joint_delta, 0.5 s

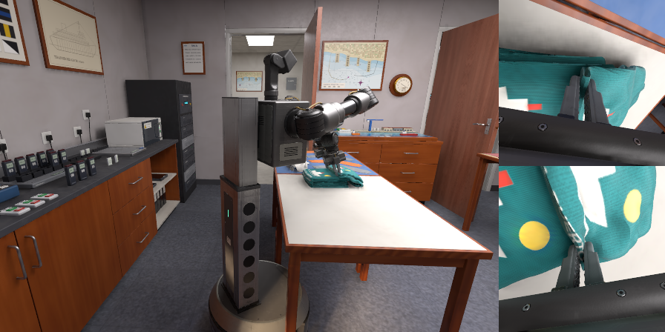R joints 106 -6 -122 107 -65 -10 136, 488 -33 82, 33 -9 -94, 85 -41 33, 8. L joints 100 21 -116 106 -53 -13 -121, 550 108 83, 28 -18 -94, 87 -38 33, 9. Torso joints 695. Base. Camera -594 -1030 509, 44 86 -27, 89 -46 0

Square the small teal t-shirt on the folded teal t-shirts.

R520504519521489516515498 L521507508526482511520498
